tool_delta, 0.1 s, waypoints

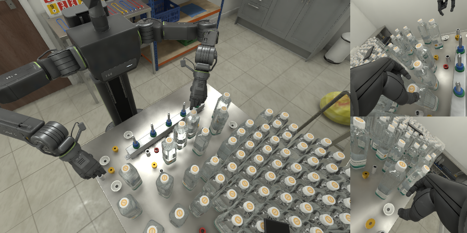R -258 630 203, 6 99 9, 77 1 -64, 19, tips 13 17 104, 13 60 105, 5 37 62, -8 33 56, -18 33 50. L 83 573 467, -14 99 1, 4 0 100, 21, tips 13 -16 105, 13 -63 106, 5 -36 62, -8 -34 55, -18 -33 50. Base. Camera 823, 2 82 57, 100 -3 0

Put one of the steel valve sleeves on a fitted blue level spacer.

R467465549500519494499t500500501i500501500m499500501l500500500 L499501500500500500499t501500500i500500500m500500500r500500499l500500500 B500501500
